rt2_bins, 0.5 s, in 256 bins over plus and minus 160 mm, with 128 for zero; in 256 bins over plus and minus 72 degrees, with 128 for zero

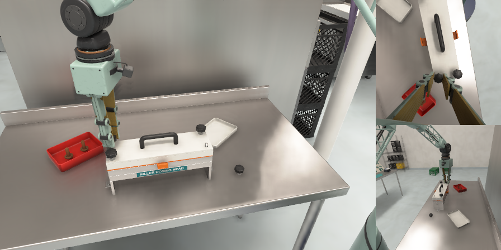R 740 -448 1014, 0 0 -100, 35 94 0, 30. Base. Camera 674 234 1505, -19 -80 -57, -97 23 1

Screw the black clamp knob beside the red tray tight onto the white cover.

0 128 128 128 128 128 187 190 128 128 128
